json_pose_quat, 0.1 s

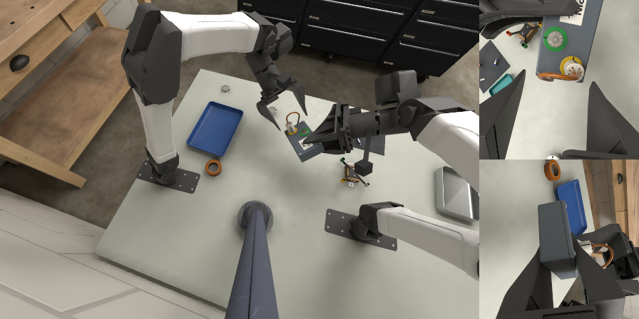R 183 -84 177, -6 84 -54, 12 54 83, 28. L 253 -27 173, -36 -65 -67, -54 73 -43, 75. Camera -101 16 623, 41 11 -91, 27 -96 0
{"right": {"position": [0.183, -0.084, 0.177], "rotation": [0.053, -0.039, -0.877, -0.476], "gripper": 0.028}, "left": {"position": [0.253, -0.027, 0.173], "rotation": [0.273, 0.209, -0.889, 0.304], "gripper": 0.075}}

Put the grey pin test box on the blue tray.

{"right": {"gripper": 0.018}, "left": {"position": [0.245, -0.037, 0.162], "rotation": [0.276, 0.209, -0.888, 0.304]}}
